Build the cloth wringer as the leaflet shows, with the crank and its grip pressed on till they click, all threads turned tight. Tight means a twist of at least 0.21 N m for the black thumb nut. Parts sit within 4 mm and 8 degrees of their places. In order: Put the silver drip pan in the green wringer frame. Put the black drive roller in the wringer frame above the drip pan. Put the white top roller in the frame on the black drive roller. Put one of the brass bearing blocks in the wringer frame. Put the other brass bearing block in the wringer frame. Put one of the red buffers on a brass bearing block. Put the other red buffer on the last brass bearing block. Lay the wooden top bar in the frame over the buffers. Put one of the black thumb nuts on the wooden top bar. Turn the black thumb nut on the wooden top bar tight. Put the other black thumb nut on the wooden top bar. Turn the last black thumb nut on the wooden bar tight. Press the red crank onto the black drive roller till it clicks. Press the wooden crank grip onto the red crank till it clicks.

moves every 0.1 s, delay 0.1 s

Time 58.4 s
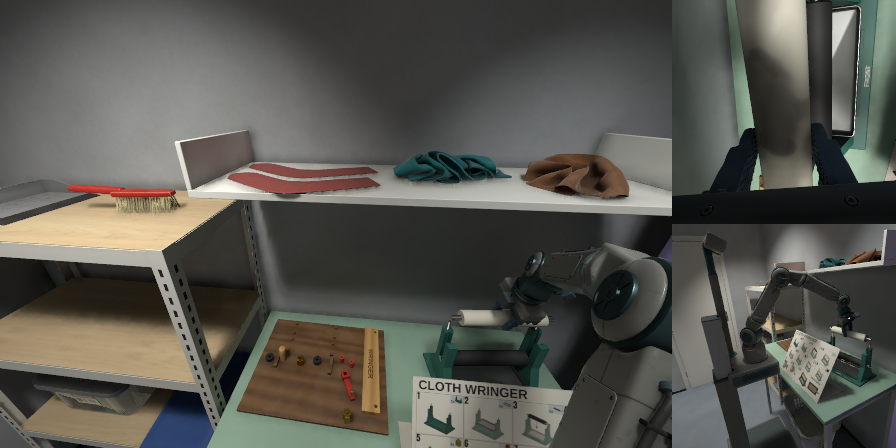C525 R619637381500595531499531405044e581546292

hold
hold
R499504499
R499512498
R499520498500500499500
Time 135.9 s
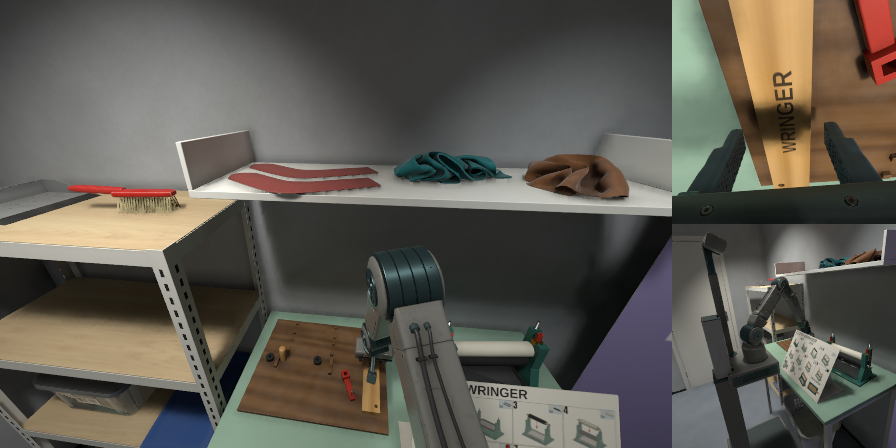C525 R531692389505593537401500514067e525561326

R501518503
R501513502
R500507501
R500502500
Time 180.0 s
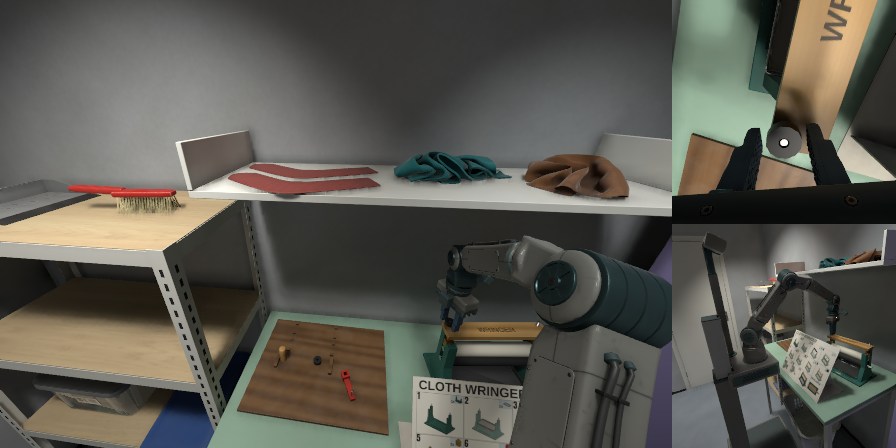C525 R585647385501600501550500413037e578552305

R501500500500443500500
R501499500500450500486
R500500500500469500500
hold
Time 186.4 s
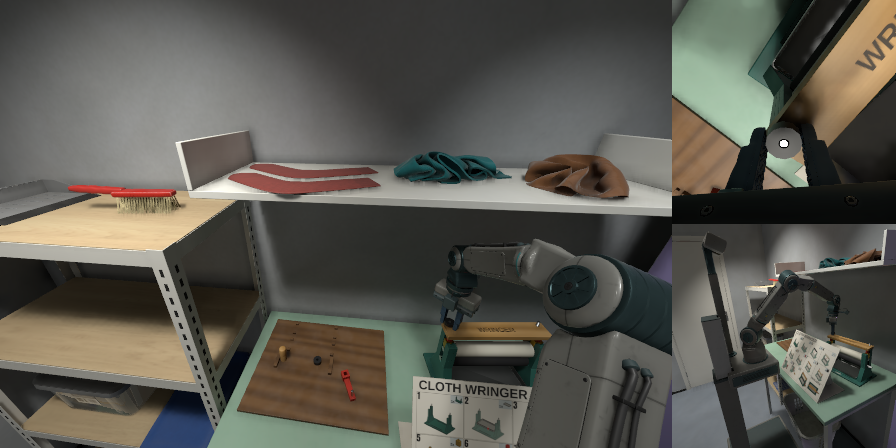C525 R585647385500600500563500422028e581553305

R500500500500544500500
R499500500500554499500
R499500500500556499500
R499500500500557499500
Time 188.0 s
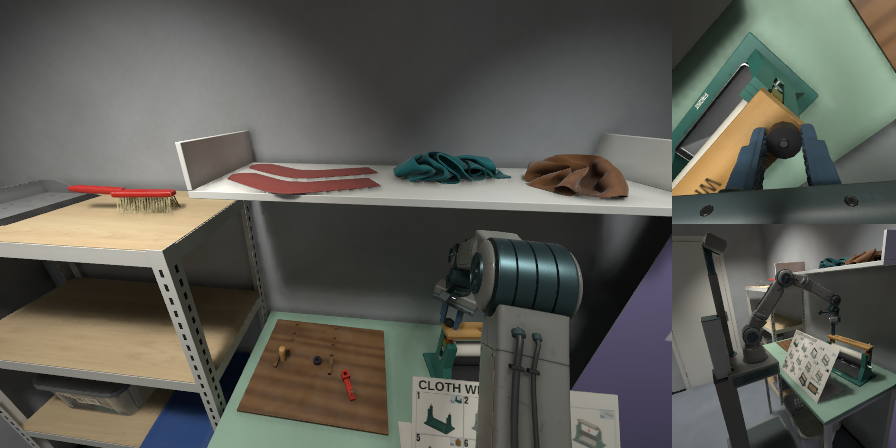C525 R585647385500600500443500582028e556549313

R499500500500557499500
R499500500500556499500
R499500500500556500500
R499500500500556500500
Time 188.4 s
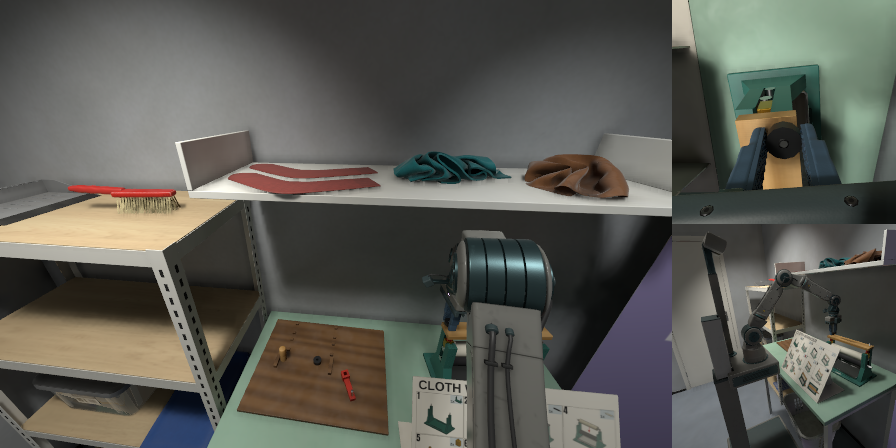C525 R586647385500600500523500597028e551550315

R499500500500556499500
R499500500500557499500
R499500500500557499500
R499500500500556499500
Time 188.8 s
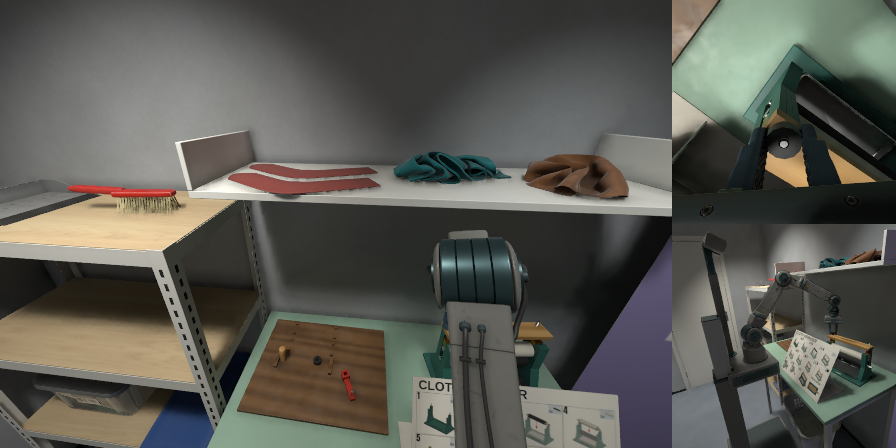C525 R586647385500600500588500548028e544552317

R498500500501555499500e488503504
R498500500501550499500
R498500500500541499500
R499500500500525499500
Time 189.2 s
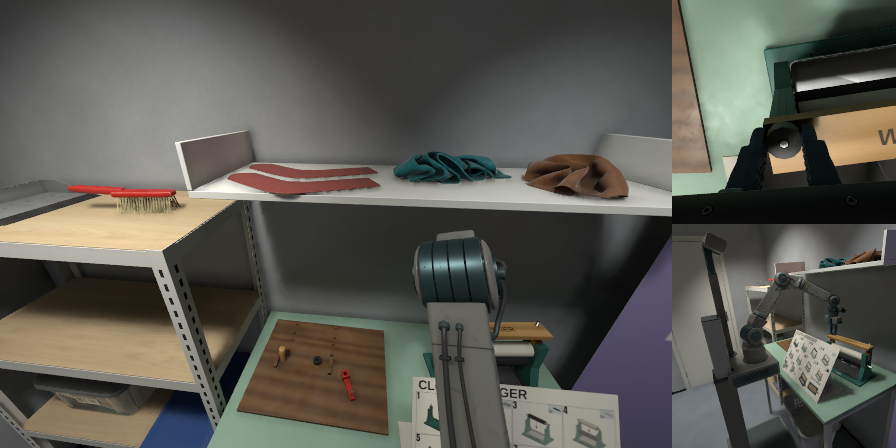C525 R585647385500600501598501478028e540553319

hold
hold
hold
hold
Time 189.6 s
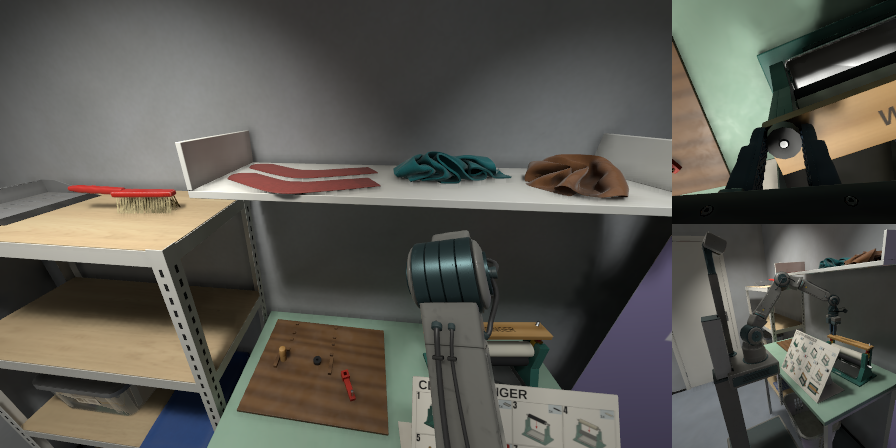C525 R585647385500600501595500470028e539553319

hold
R499500500500500500510
R499500500500500500509
hold
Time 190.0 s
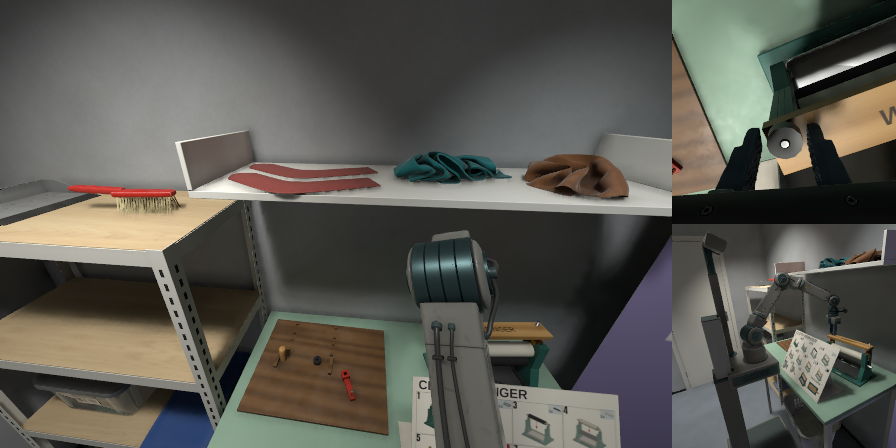C525 R585647385500600501595500470037e539553319

hold
R500500500500491500500
R500500500499473500500
R501500499499459500500
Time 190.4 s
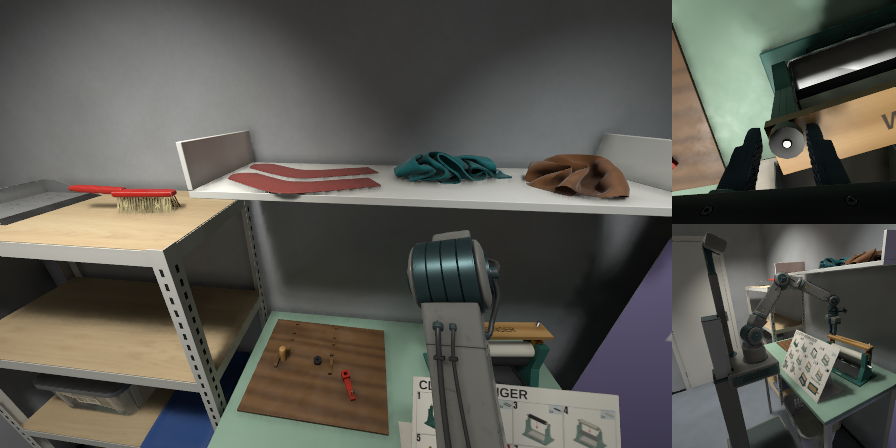C525 R585647385500600500599500487037e540553319

R501500500500453501500
R501500500500452501500
R500500500500453500500
R500500500500462500463
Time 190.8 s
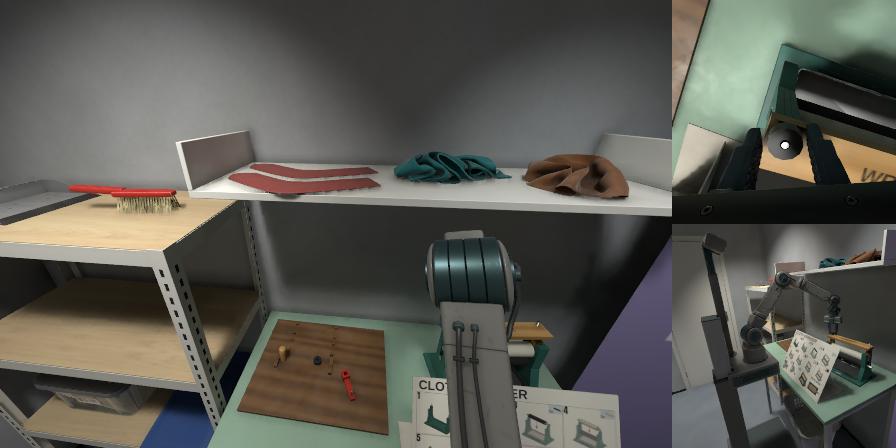C525 R585647385500600500584500554037e546551317

R500499500500480500500
hold
hold
R499499500500505501500
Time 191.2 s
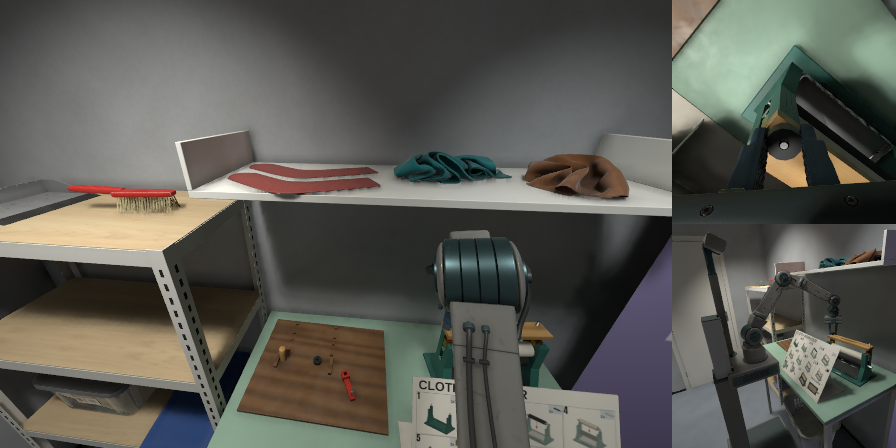C525 R585647385500600500574500568027e547551316

R499499500500515500500
R499499500500518500500
R499499500500512500500
hold
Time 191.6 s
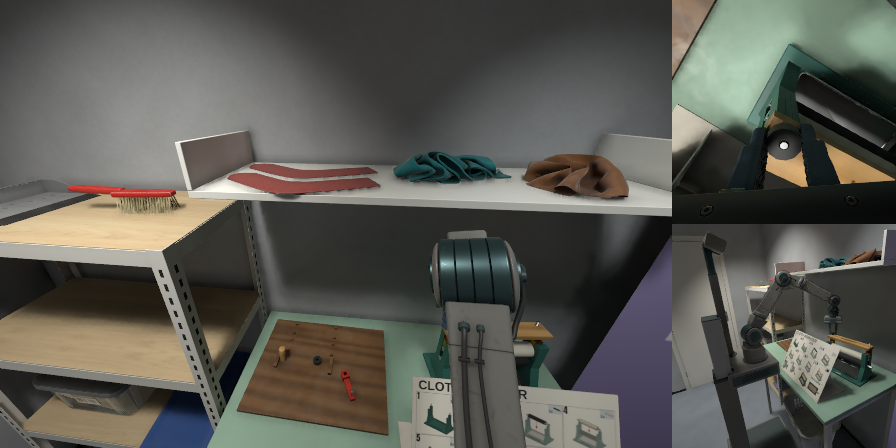C525 R585647385500600500584500554027e545551317

hold
hold
hold
hold
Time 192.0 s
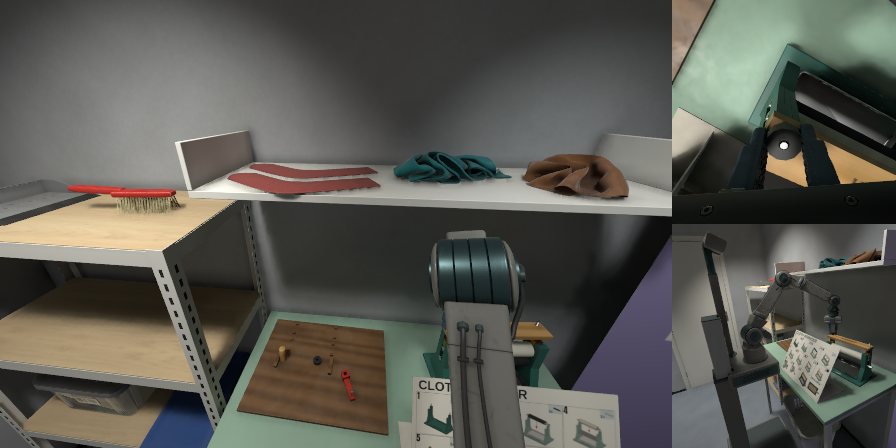C525 R585647385500600500585500553027e545551317

hold
hold
hold
hold
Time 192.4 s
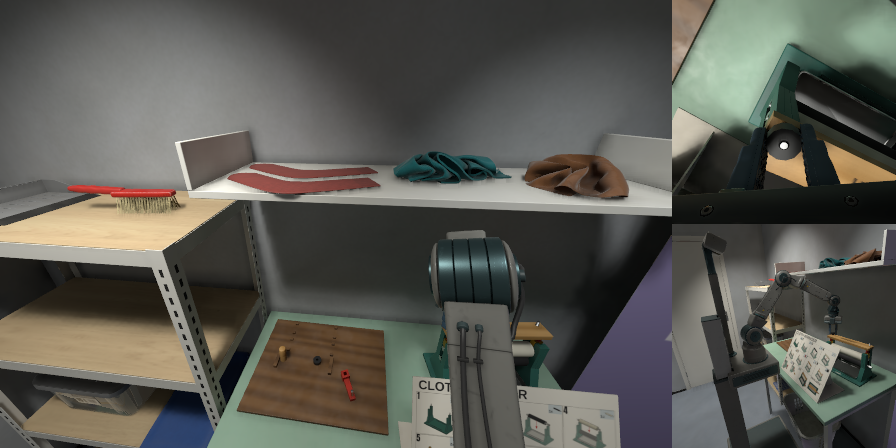C525 R585647385500600500585500553027e545551317

hold
hold
hold
hold
hold
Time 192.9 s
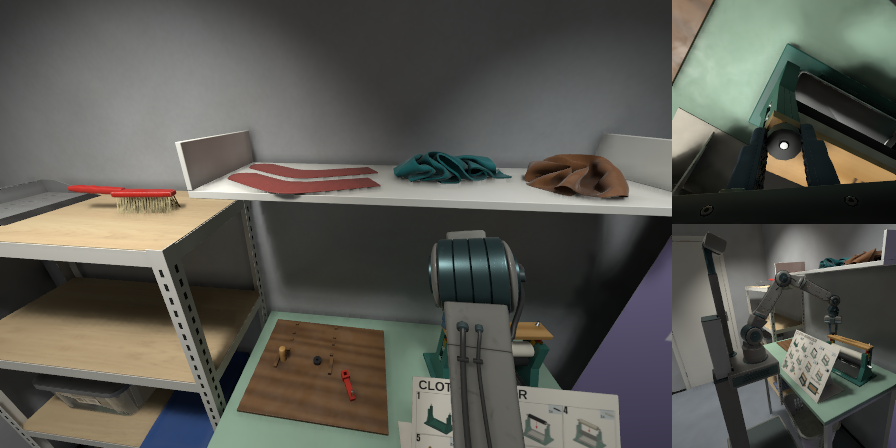C525 R585647385500600500585500553027e545551317

hold
hold
hold
hold
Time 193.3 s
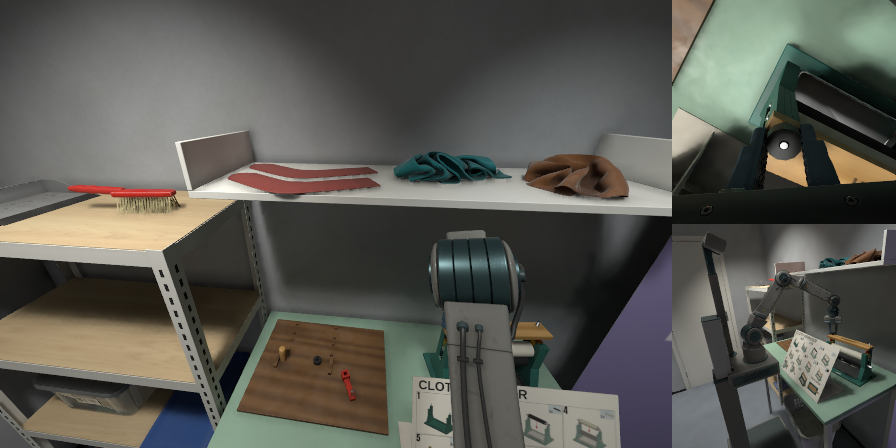C525 R585647385500600500585500553027e545551317

hold
hold
hold
hold
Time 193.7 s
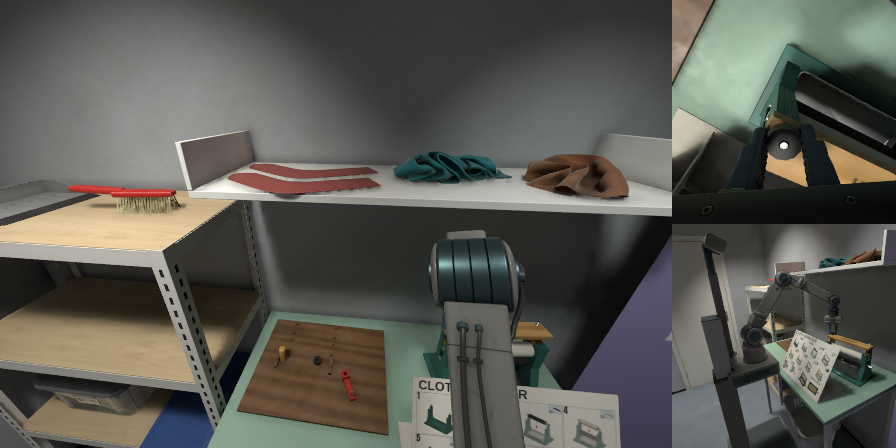C525 R585647385500600500585500553027e545551317

hold
hold
hold
hold
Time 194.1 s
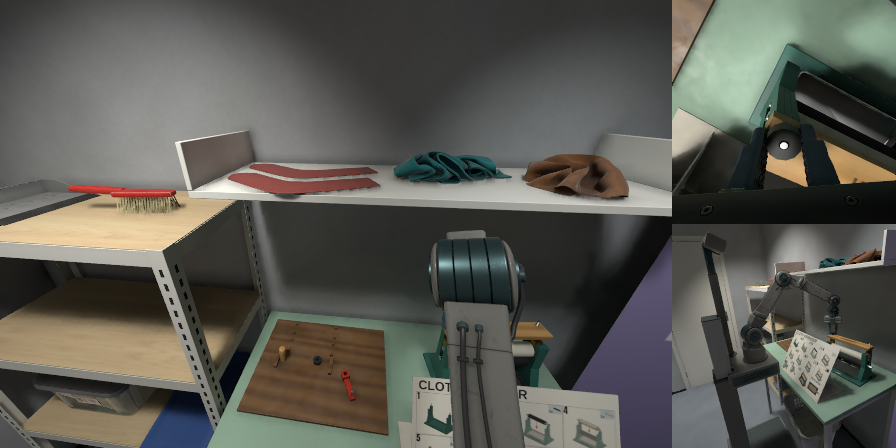C525 R585647385500600500585500553027e545551317

hold
hold
hold
hold
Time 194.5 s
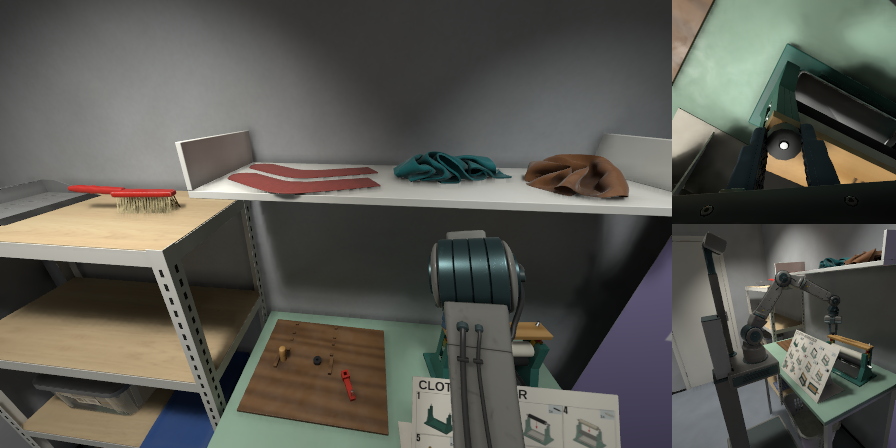C525 R585647385500600500585500553027e545551317

hold
hold
hold
hold
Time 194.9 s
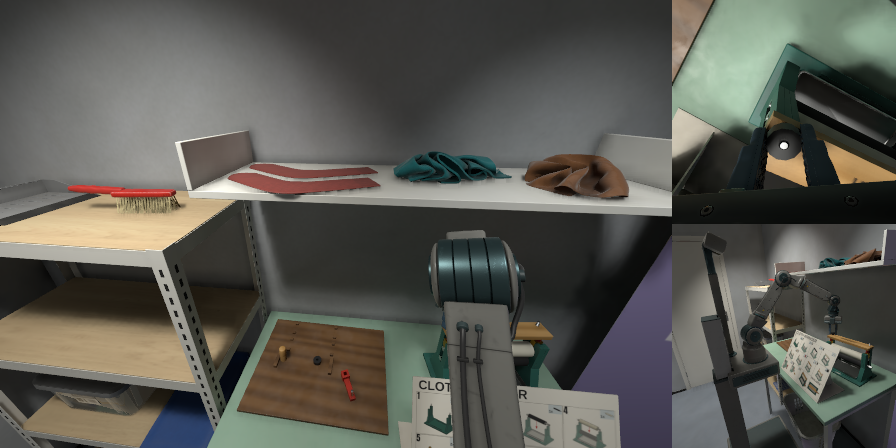C525 R585647385500600500585500553027e545551317

hold
hold
hold
hold
hold
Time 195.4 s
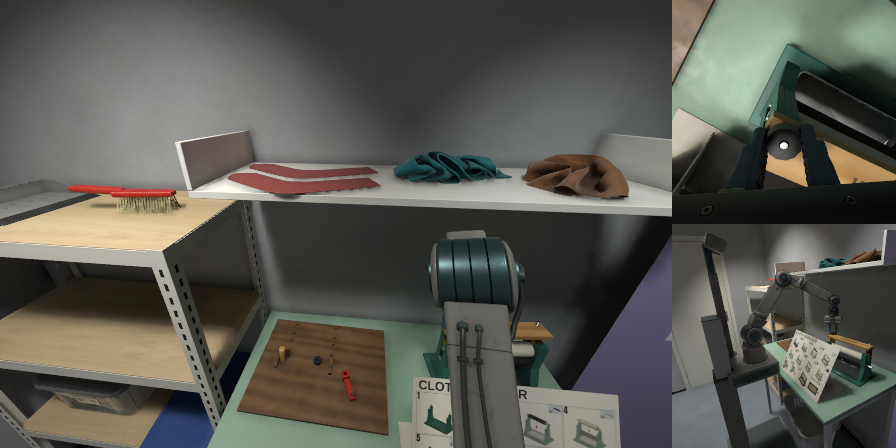C525 R585647385500600500585500553027e545551317

hold
hold
hold
hold
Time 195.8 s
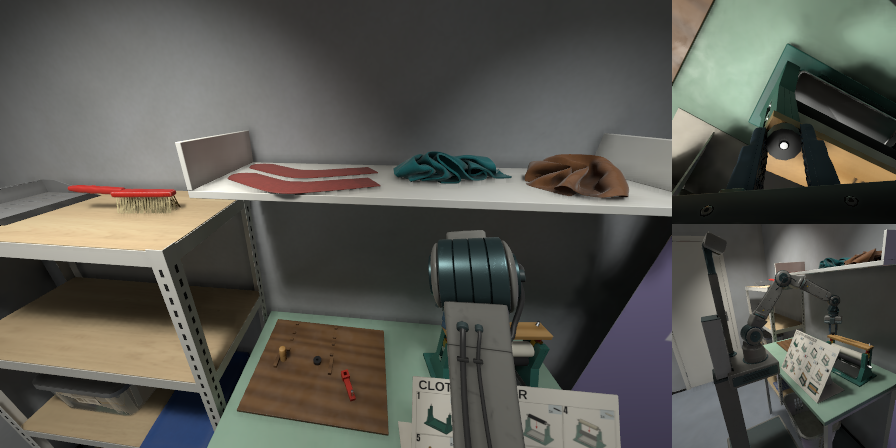C525 R585647385500600500585500553027e545551317

hold
hold
hold
hold
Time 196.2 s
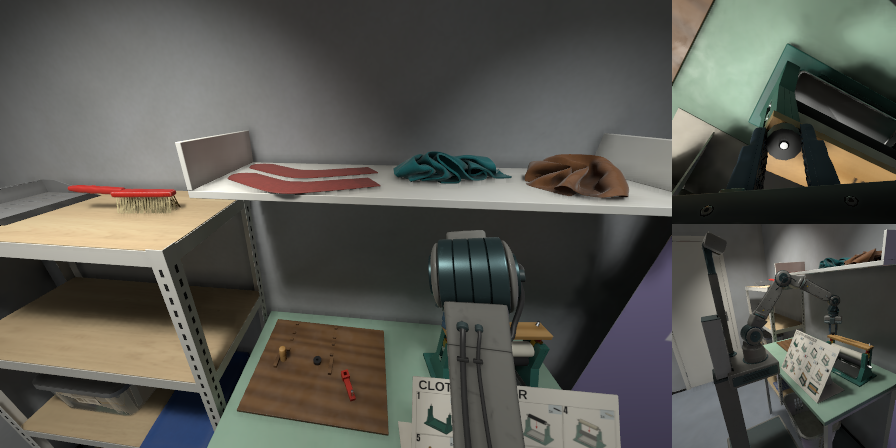C525 R585647385500600500585500553027e545551317

hold
hold
hold
hold
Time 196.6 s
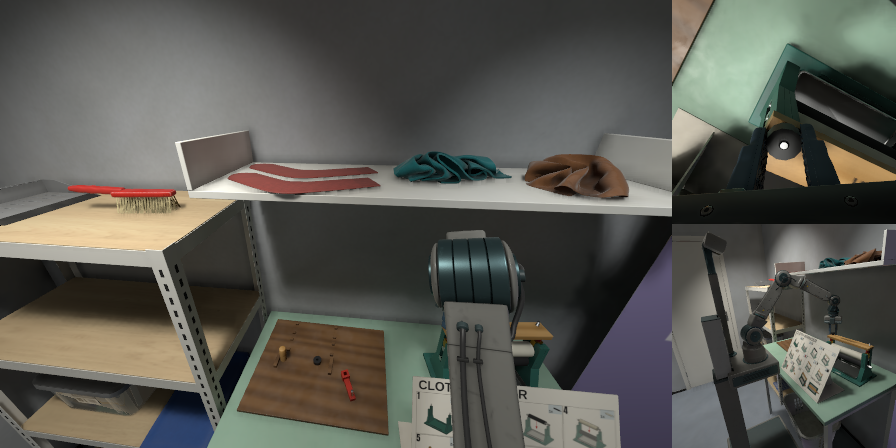C525 R585647385500600500585500553027e545551317

hold
hold
hold
hold
